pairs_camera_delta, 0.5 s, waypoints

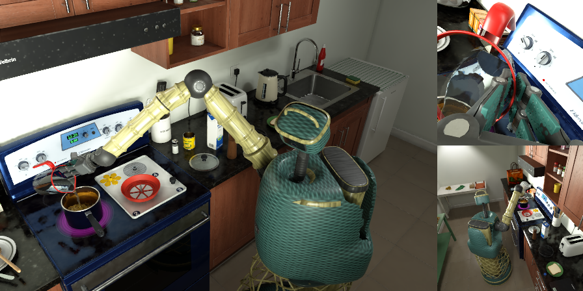R -665 108 1607, -86 28 42, 12 -69 71, 9. Base. Camera 1224, 2 -82 -57

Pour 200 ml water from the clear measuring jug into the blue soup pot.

position x=+3 y=-1 z=-2 rotation rx=+0.4 ry=-2.1 rz=+3.1 grip=-9
